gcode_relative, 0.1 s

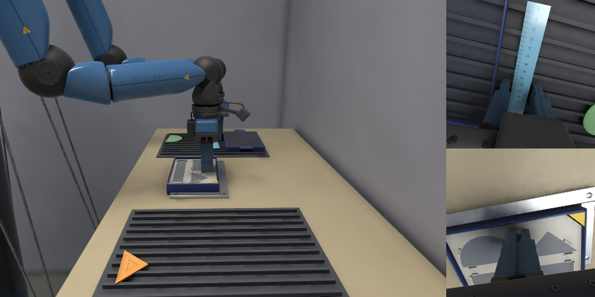R 474 -52 35, 0 0 -100, 0 -100 0, 5. L 497 294 19, -1 0 -100, -100 -5 1, 31. Base. Camera 472 -848 317, 5 96 -29, 100 -5 1

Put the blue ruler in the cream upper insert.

T1 G91 G1 X0.4 Y0.1 Z-0.6 A0.0 B0.0 C0.0 S0.0
